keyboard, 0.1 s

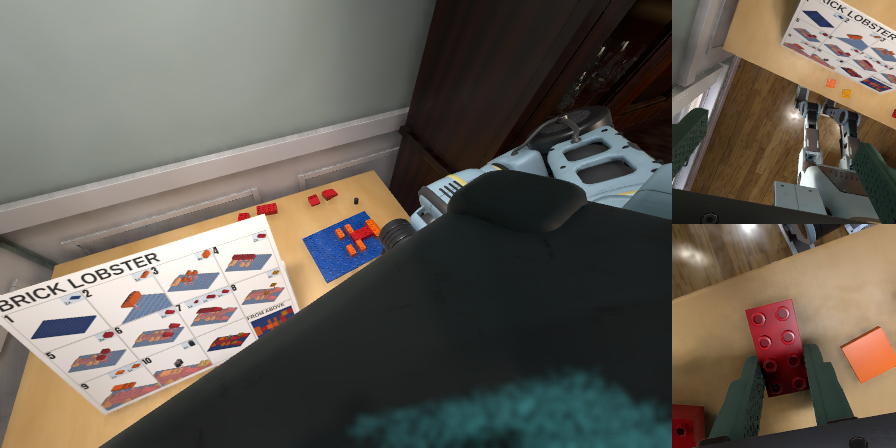R 139 589 196, 6 98 -20, -96 0 -30, 30. L -433 -23 -35, 0 100 0, 82 0 58, 110. Base. Head -35 54. Camera 610, 0 81 59, 100 0 0

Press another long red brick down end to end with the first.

R> r2 s1 q1 x30
